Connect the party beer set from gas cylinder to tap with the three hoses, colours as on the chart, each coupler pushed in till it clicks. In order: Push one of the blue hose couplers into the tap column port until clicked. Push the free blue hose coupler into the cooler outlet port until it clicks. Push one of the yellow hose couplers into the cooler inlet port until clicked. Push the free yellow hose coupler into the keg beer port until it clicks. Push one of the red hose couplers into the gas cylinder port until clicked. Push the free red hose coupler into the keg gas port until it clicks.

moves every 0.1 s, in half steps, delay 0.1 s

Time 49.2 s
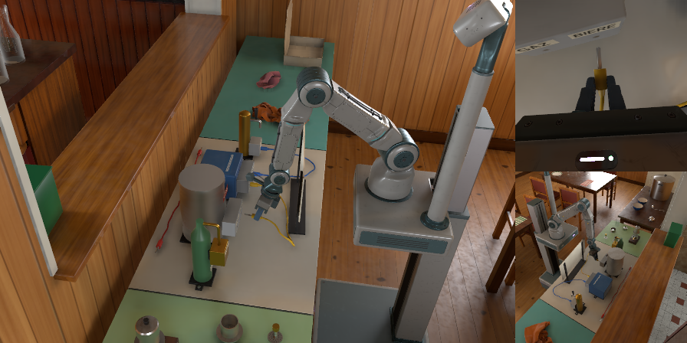C536 R507806591471595509531500595016e545664578

hold
R498498504500492500500
R494498506500486500500
R492498509500484500500
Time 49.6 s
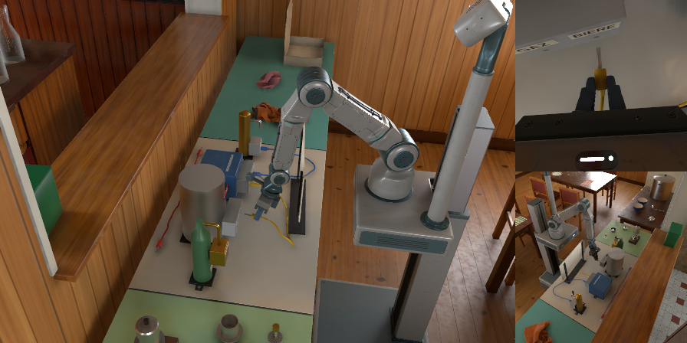C536 R507806591471595509529500596016e545664578

R491498508500484500500
R491498505500488500500
R493500504500492500500
R492500502500494500500
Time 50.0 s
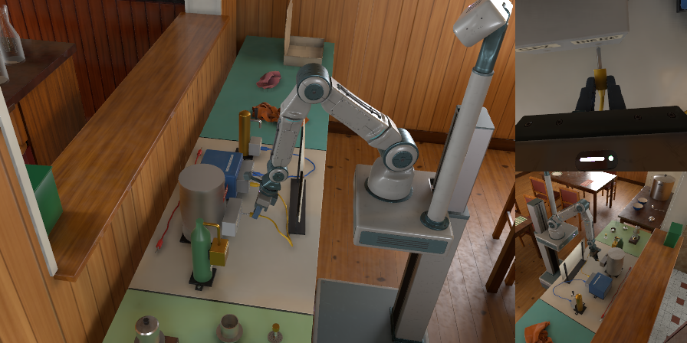C536 R505805592470595506518500598016e545664584

R490500503
R490500503500498500500
R488500502
hold
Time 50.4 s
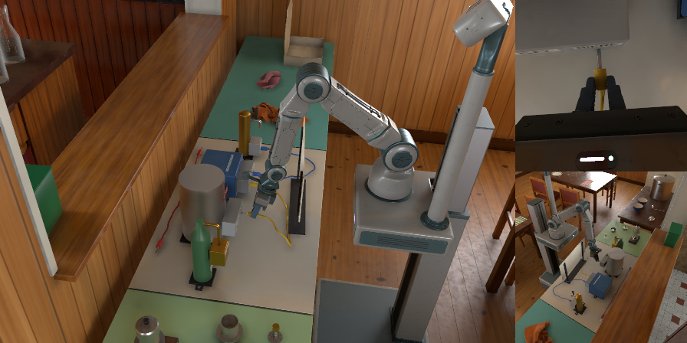C536 R504805593470595505516500599016e545664585

hold
hold
R493500499
R487500501
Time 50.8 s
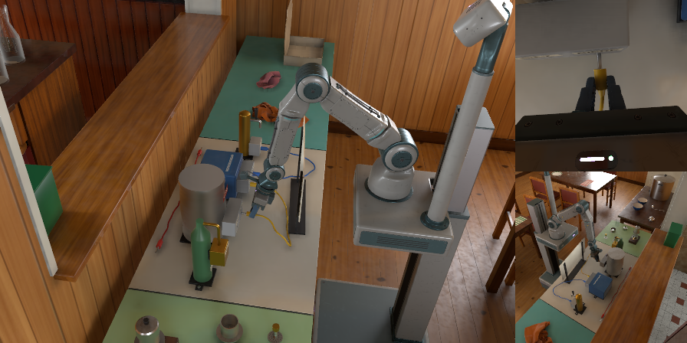C536 R503805593470595505516500599016e544664585

R480500502
R474500503
R471500502
R472500504
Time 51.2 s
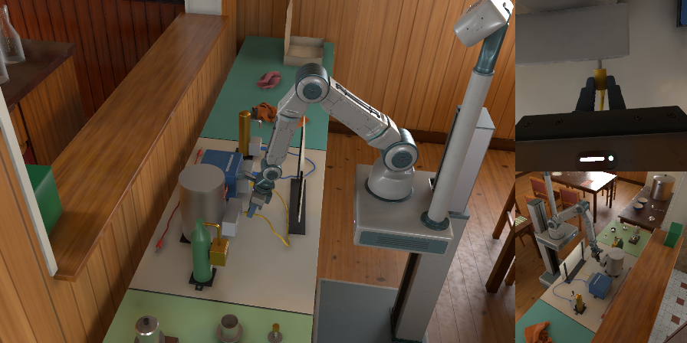C536 R500805594471596505516500599016e544665586

R468500504
R468500504
R479500503
hold
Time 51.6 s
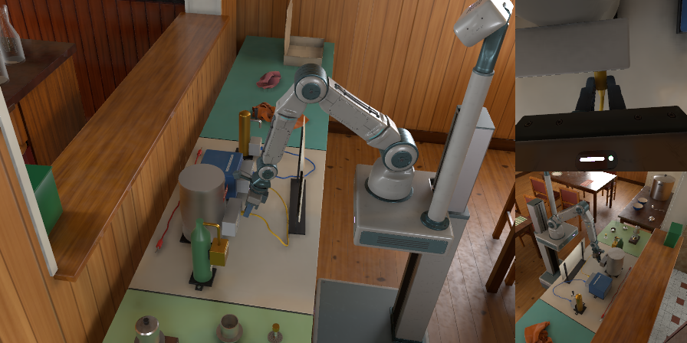C536 R497805594472596505515500599016e543666587

R482500501
hold
hold
R493500499
R501500497
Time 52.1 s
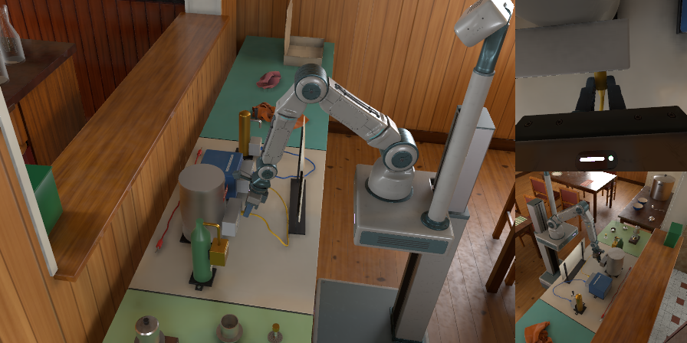C536 R497805594472596505515500599016e543666587

R503500498
hold
hold
R503500498499500503519
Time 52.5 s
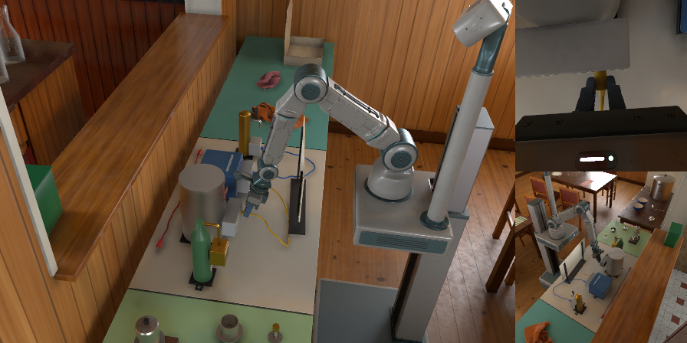C536 R497806594470595505516500599016e543665587

hold
R502498499500500500500
hold
R504488500
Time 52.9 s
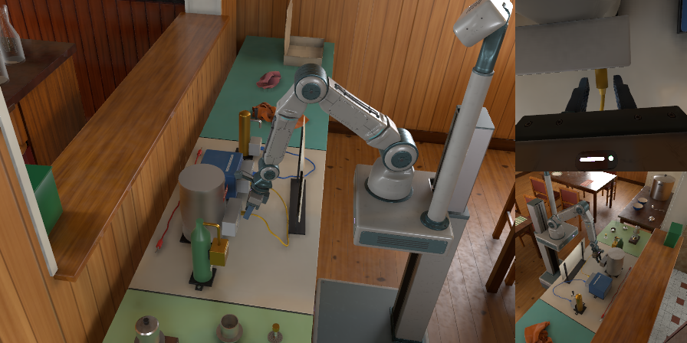C536 R498805594470595505516500599035e544665587

R517470497
R521444493500494500500
R519420485501482497500
R509408474501466497500
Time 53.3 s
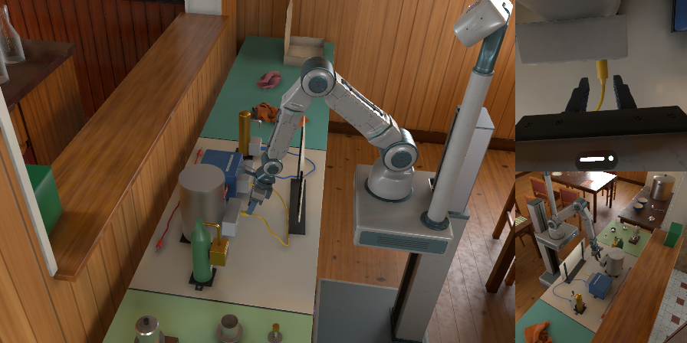C536 R501795592470595503510500600035e552656587

R494406469502450495500
R482410464503440494500e557462576
R470416464503436494500e543478579
R467424466503436494500e527492568
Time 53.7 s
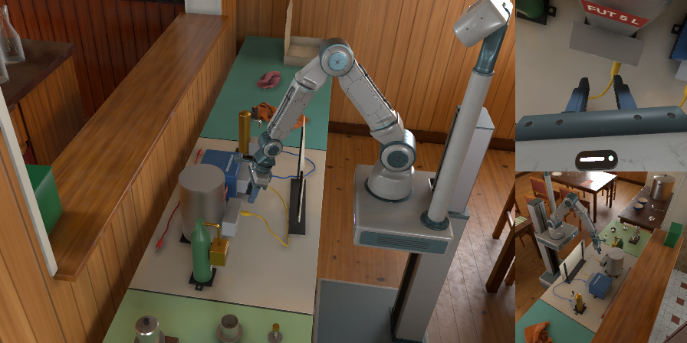C536 R499778585474596495476499597035e562648596

R463432463503436494500
R460438465503438494500
R456440467503438494500
R453444469504436495500
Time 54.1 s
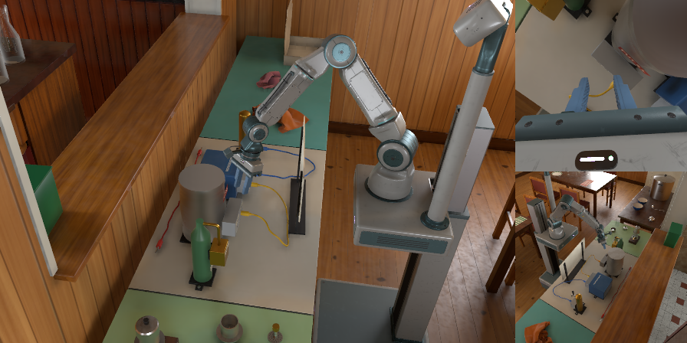C536 R490762577484598486430499572035e564649609

R451446470504436495500
R449450471504438495500
R450454473505442497500
R455462477506450499500
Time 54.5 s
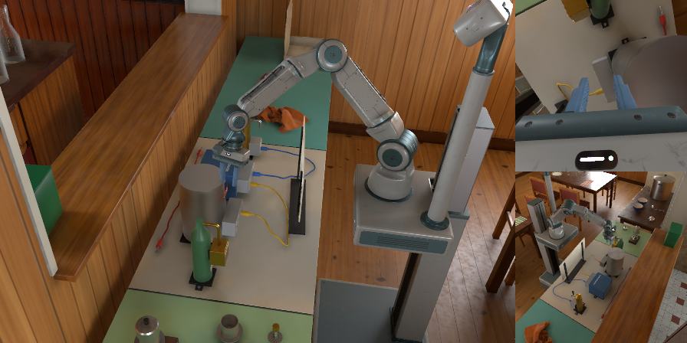C536 R479751571494599484406500534035e557656612

R468472484503464498500
R481484490502478499500
hold
R499498498
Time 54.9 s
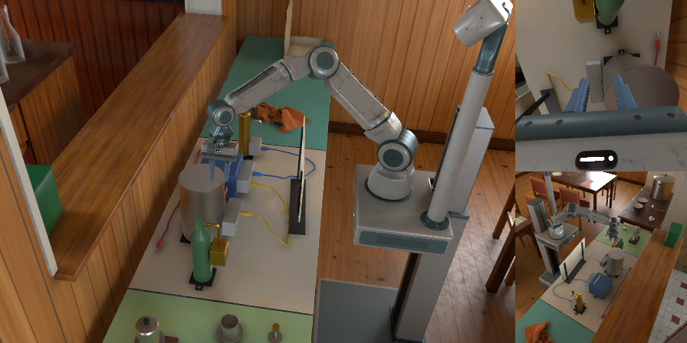C536 R474747569498599485401500515035e553660611

hold
hold
B504500500
B515500500
B530500500
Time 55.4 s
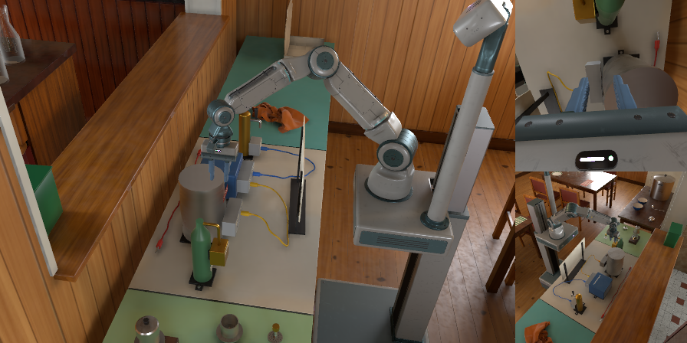C536 R474747569498599485401500516035e553659611

B544500500
B554500500
B558500500
B556500500
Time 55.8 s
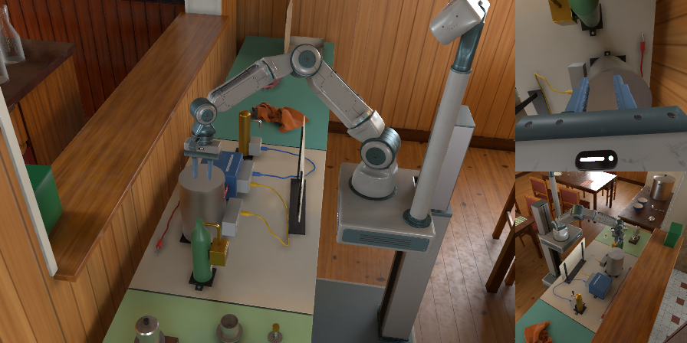C536 R458747571498599485401500516035e536659613

B548500500
B536500500
B521500500
hold
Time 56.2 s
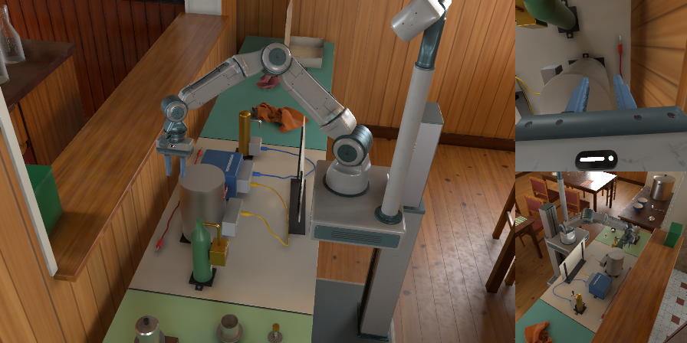C536 R437747574498599485401500516035e516659616

hold
hold
hold
hold
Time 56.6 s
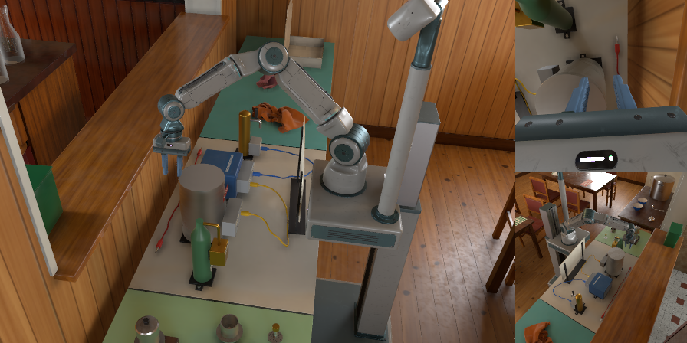C536 R436747575498599485401500516035e514659617

hold
R495520498504500500500
R485544497508500498500
R475574496512500498500
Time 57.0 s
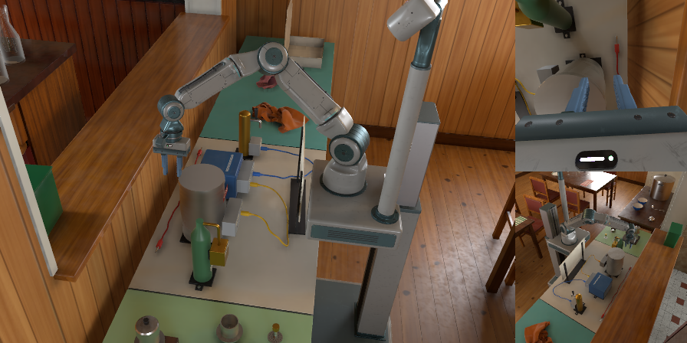C536 R435748575498599486401500516035e513660616

R469592497517502497500
R466604496520502498500
R466606496520500498500
R469608497520500498500
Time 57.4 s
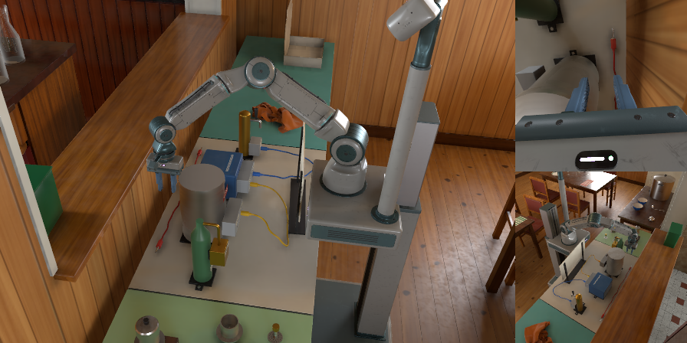C536 R429766574500600497401501517035e503671609

R469606499518500499500
R472608500518500499500
R474608503516498500500
R477606504513498499500
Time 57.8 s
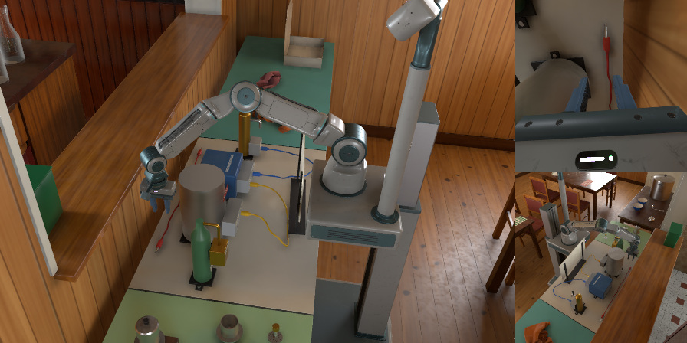C536 R423792573502599512401500516035e491692597

R480598505511500499500e473594472
R488580502
R494556501503500501500
R498528501
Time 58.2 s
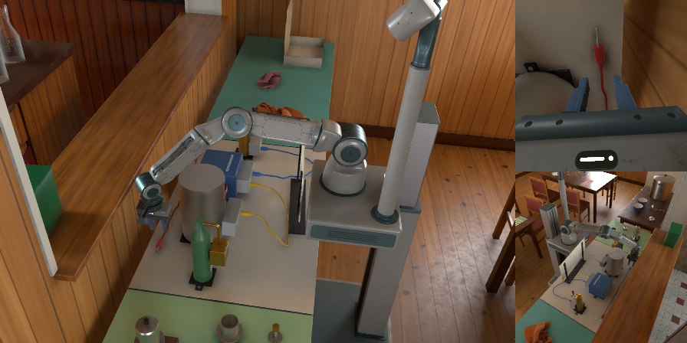C536 R419810574504598518401501516035e487706593

hold
hold
hold
R500512500
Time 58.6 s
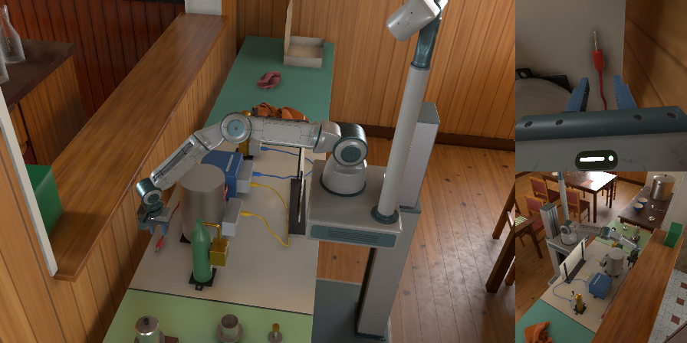C536 R419813574503598519401500515035e487708592

R499526498
R499534498
R499532498
R500530500
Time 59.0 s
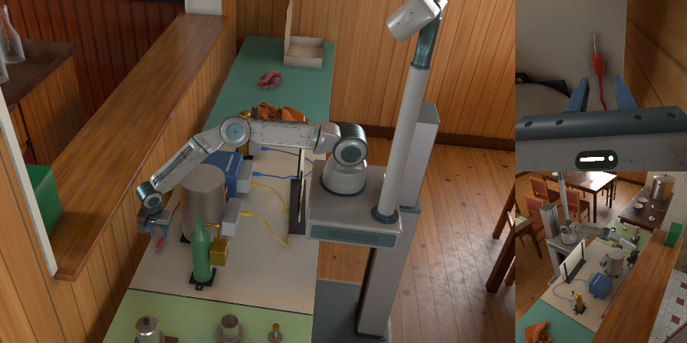C536 R419818574503598519401500515035e486712591

R500524500
R500518500
R499510498
R500508500
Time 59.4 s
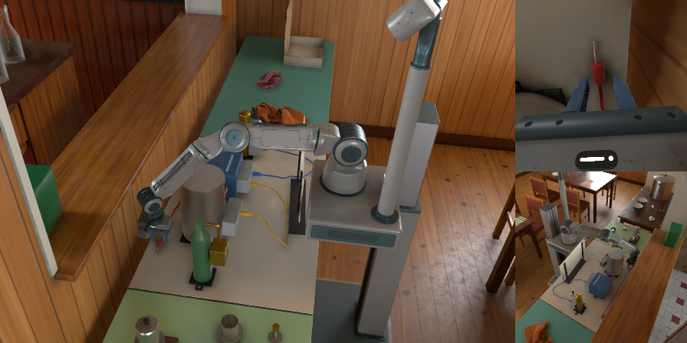C536 R419823574503598519401500515035e486717590

R500508500
R500506500
hold
hold
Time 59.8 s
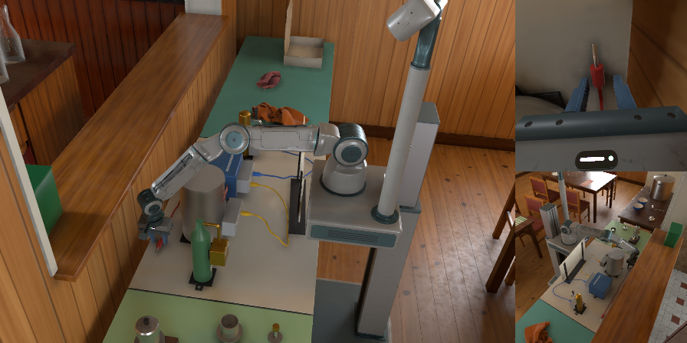C536 R419825574503598519401500515035e486718590

hold
R500500500500500500464
hold
hold
hold
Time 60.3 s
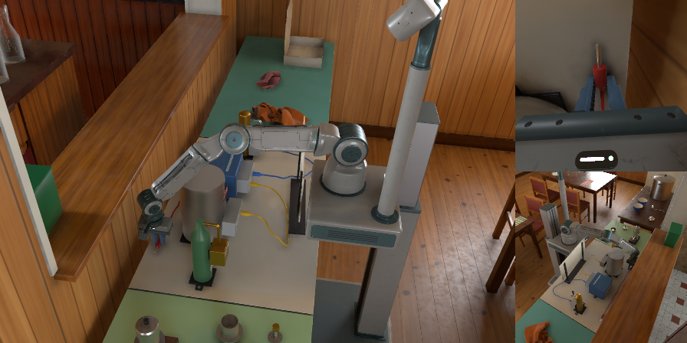C536 R419825574503598519401500515016e486718590

R500486500
R502462499498502501500
R503434489498504505500
R504412475497508511500
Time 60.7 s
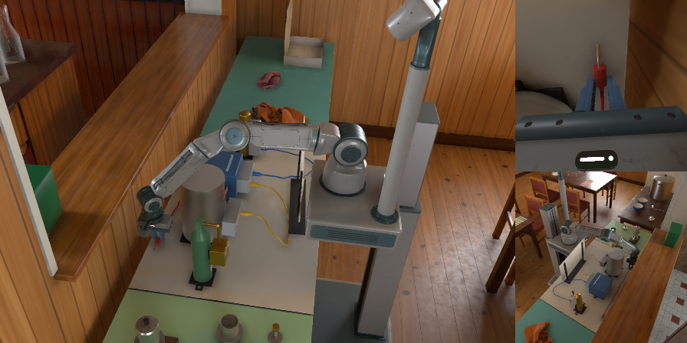C536 R419818573501598518401498517016e487711591

R507398464496512514500
R509394463495514516500
R512394464495516516500e531402498
R515394462495520516500e536408494
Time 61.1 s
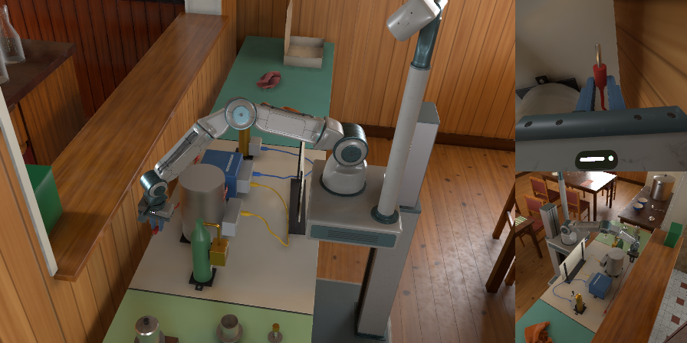C536 R421796565491598516404487527016e492689590

R518394462497522515500e541412486
R521396463498524517500
R525398467500528516500
R532398468500532516500
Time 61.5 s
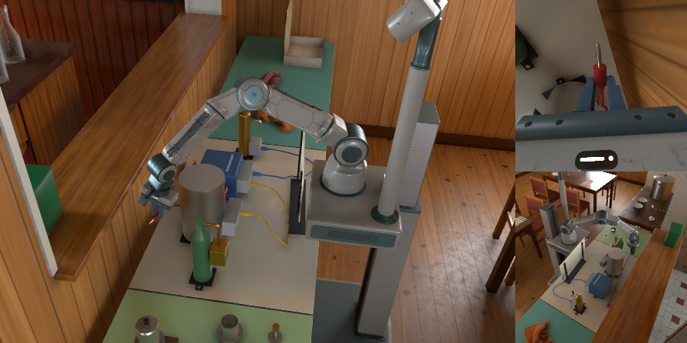C536 R424776559483597516412477541016e499675588

R543402474502538515500
R555408480504542516500
R570420490506544515500
R584436503510548513500
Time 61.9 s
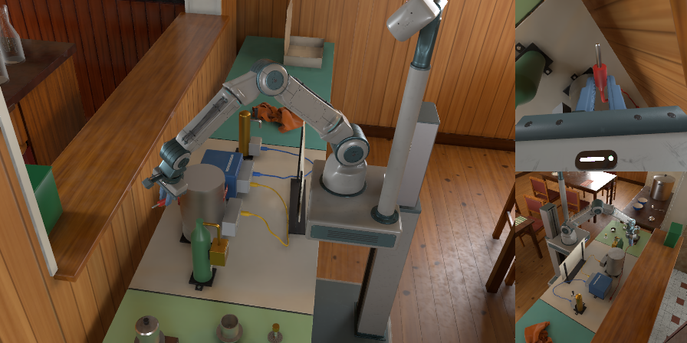C536 R434756553477594524430467563016e511658581

R596456515511550512500
R606474521514548508500
R614490518515546506500
R616502510515544503500
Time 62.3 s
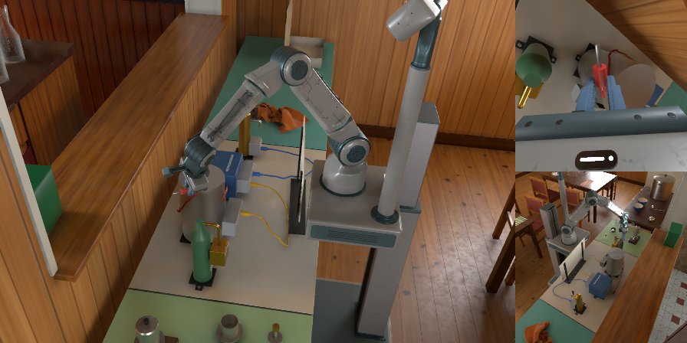C536 R454748556479590539458456579016e526646575

R614512498516540500500e524488477
R611522485516538496500
R607532474517536493500
R600542462518534492500
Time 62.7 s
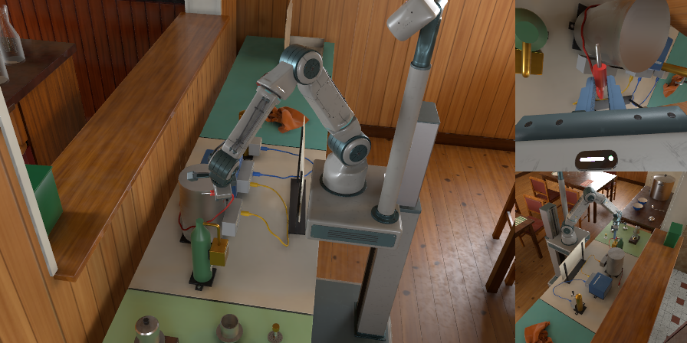C536 R481751554495583555485445582016e533643568

R587552451518532492500
R570564442517534490500
R551574439515536489500
R531582437515536489500
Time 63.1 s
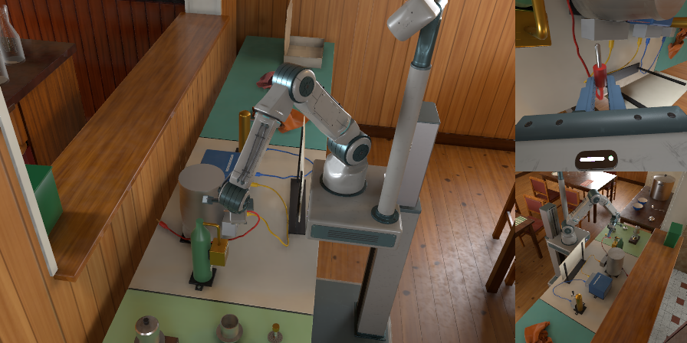C536 R495762544511576564499436577016e528651557

R515574445511530491500
R507558459508522493500
R502534476504514495500
R501514490
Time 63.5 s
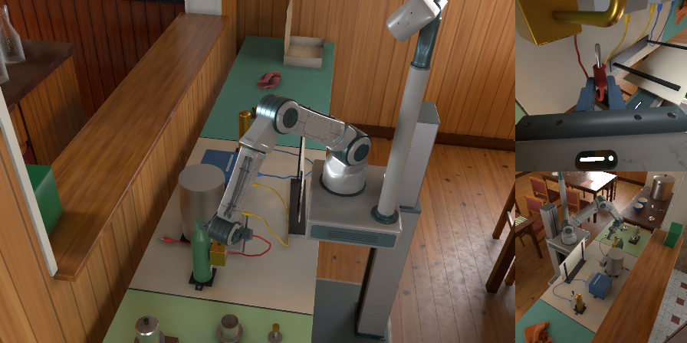C536 R499776534529569566510429570016e518668545

R500502500500502500500
R501500502
hold
hold
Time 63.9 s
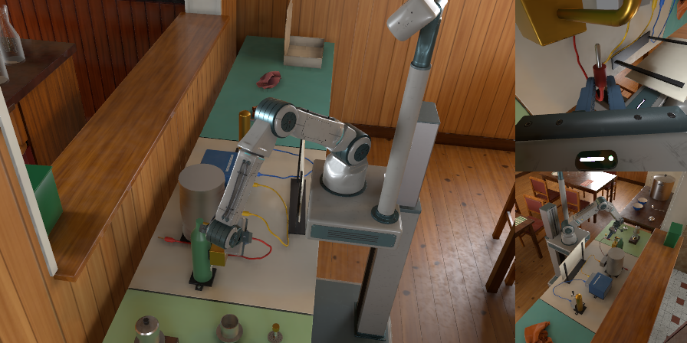C536 R499777534530569566511429570016e517670544

R507518496
R514540492499502498500
R514566488
R507582489499502498500
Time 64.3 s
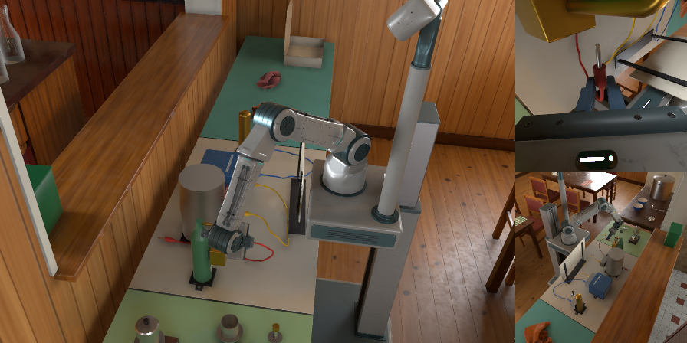C536 R501782532531569565511429570016e516673542

R499574494499502498500
R493554495
R494528497
hold
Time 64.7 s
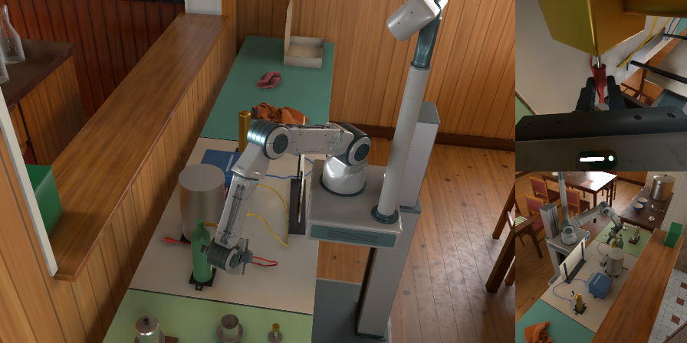C536 R500796531532569565511429570016e512684538

hold
hold
R496502484
R490508466
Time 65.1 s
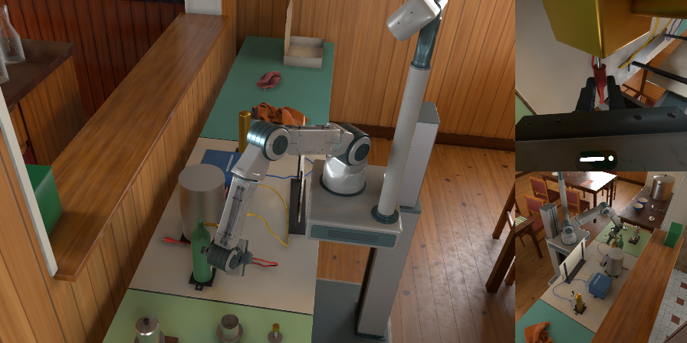C536 R500797531532569565511429570016e512685538

R486512451e496538481
R483512445500498500500e499544478
R483512441e503548473
R484514440501498502500e507550471
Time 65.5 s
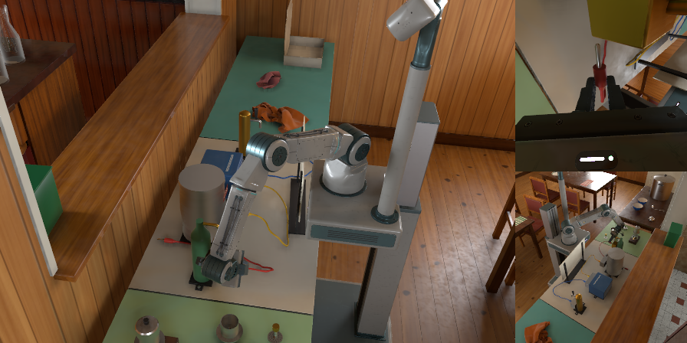C536 R497799520532569565510429570016e511692534

R485512449
R488510463
R494504481
hold
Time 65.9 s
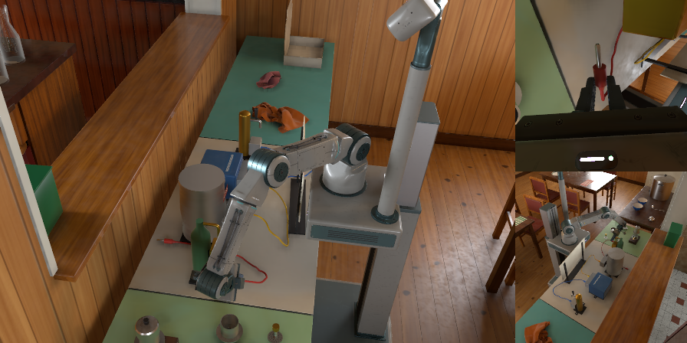C536 R494801510531569566510429570016e512702528

R502500499
hold
R502500503
R508494518
R513488536
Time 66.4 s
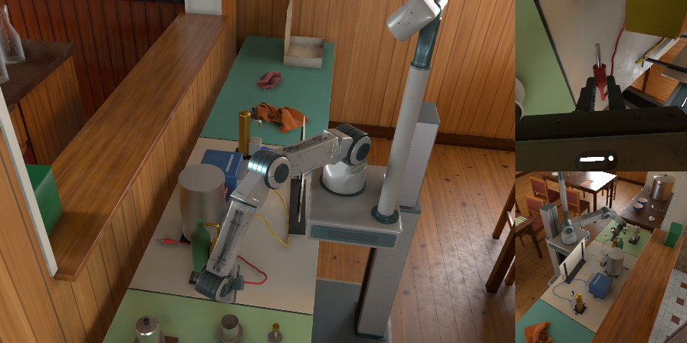C536 R494802510531569566510429570016e513703528

R517484550
R519484558
R516482557
R512482553
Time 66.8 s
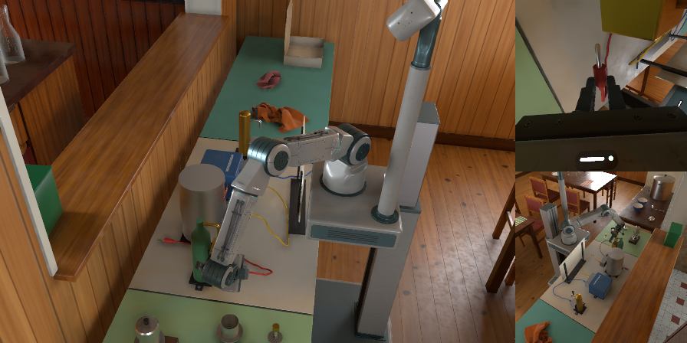C536 R497799520530569566511429570016e512693532

R507486549
R505490541
R504492523
hold
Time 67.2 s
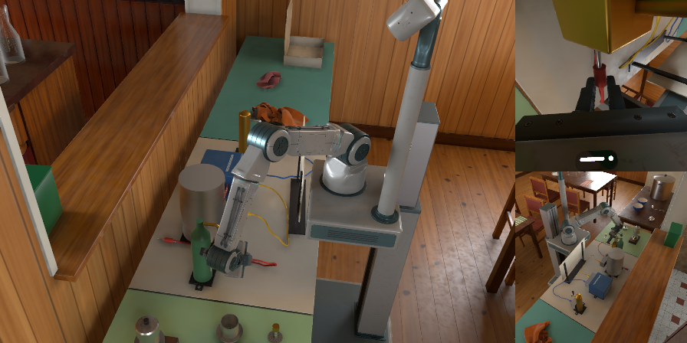C536 R499796530531569565511429570016e512685537

hold
hold
R491502500
R483502503
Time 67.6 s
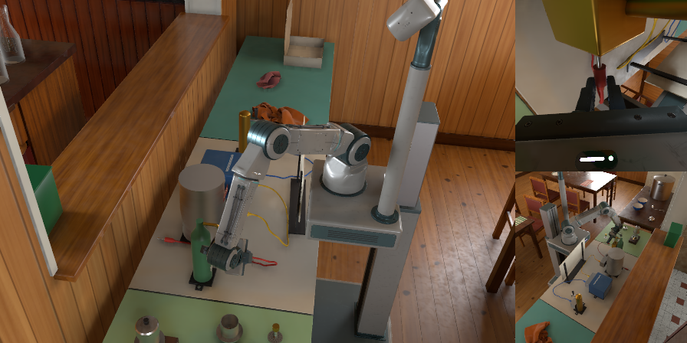C536 R500795531531569566511429570016e512685538

R483500503
R488500502
R488500502
R485500502
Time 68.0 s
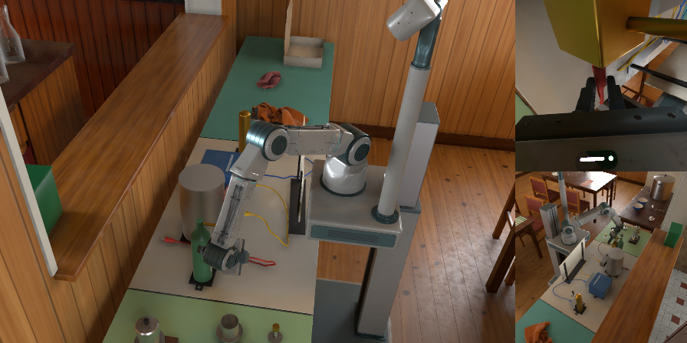C536 R497795531531569565510429570016e511686538

R485500502
hold
R484500504
hold
R486500503
R492502502
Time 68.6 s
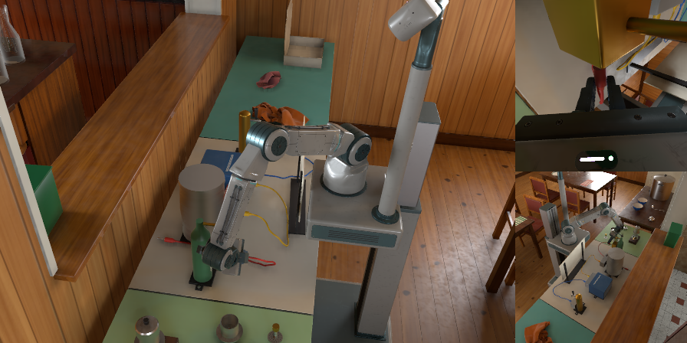C536 R497795531532568565510429570016e511686538

R500500500
R505498497
R509496492
R509498492
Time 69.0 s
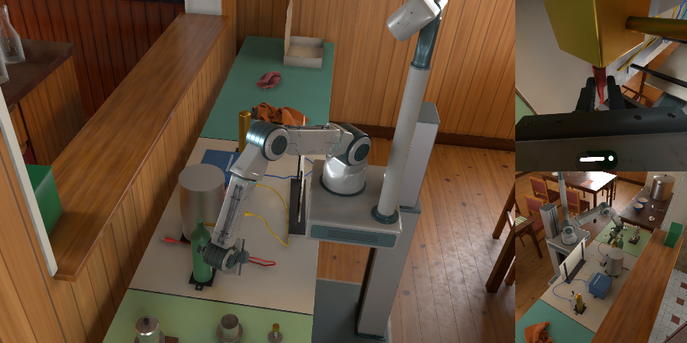C536 R497795531531569565511429570016e511685538

R505498497
R502500499
hold
R500500500
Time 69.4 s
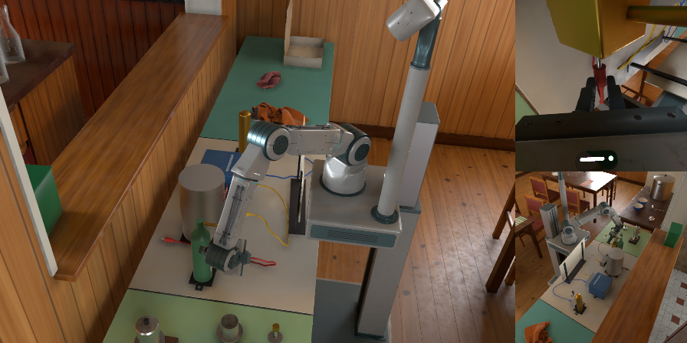C536 R498795530531569566511429570016e512685537

R497500502
R491500505
R490500506
R490500503
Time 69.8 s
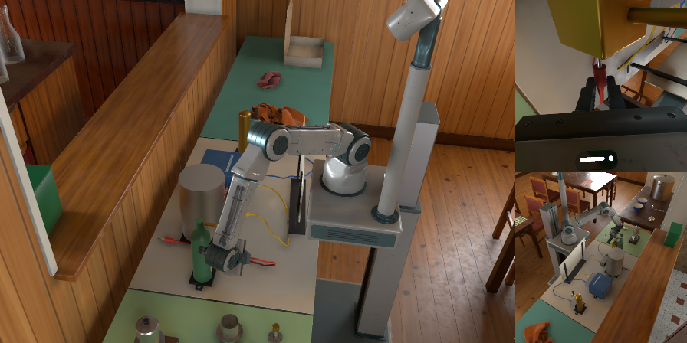C536 R498795530531569566511429570016e512685537

R490500503
R491500500
R494498501
hold
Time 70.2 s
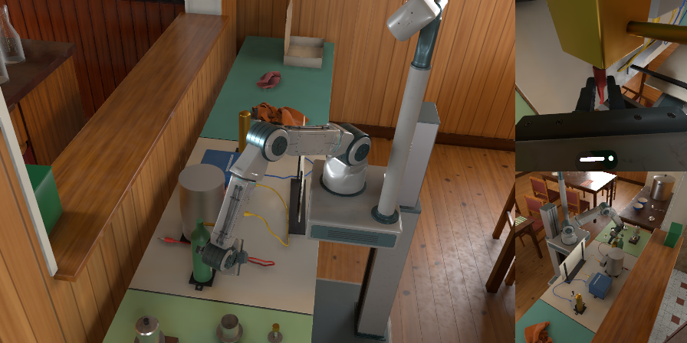C536 R496795530531569566510429570016e511686538

hold
R492500502
R484500504
R480500505
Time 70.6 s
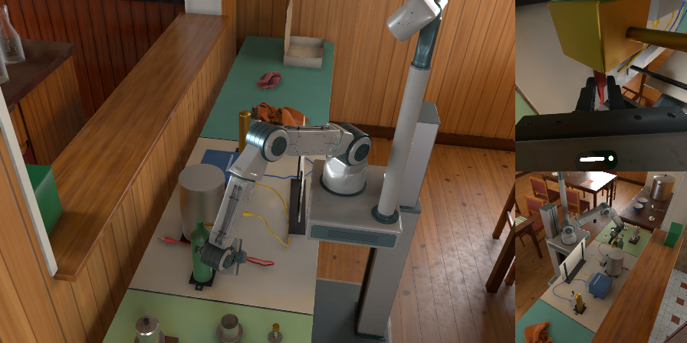C536 R495795530531569565510429570016e511686538

R478500506
R473500506
R475500505e490508510
R473500506499498503500
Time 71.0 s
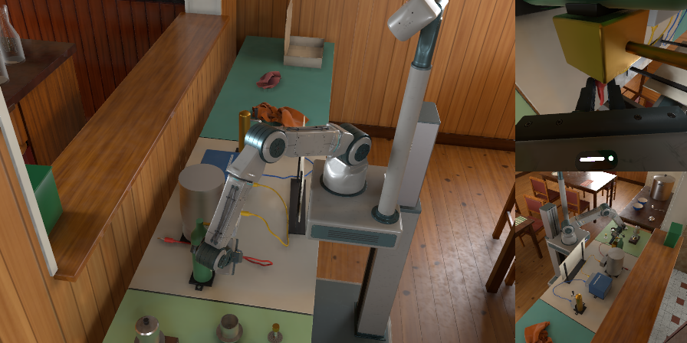C536 R492795531532568565510429569016e509688539

R470500508
R473500506
hold
hold
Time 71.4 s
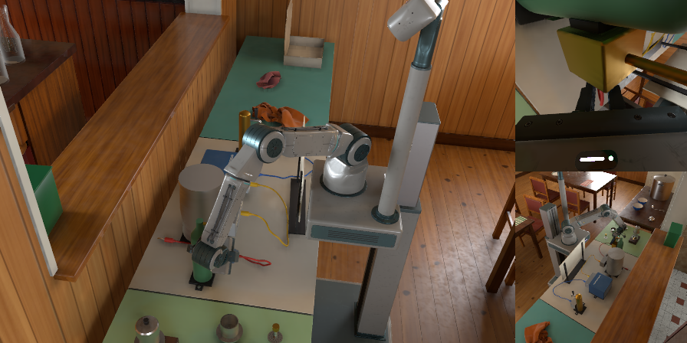C536 R490795531532569565510429570016e508689540

R495500503
R501500502
R503498501
hold
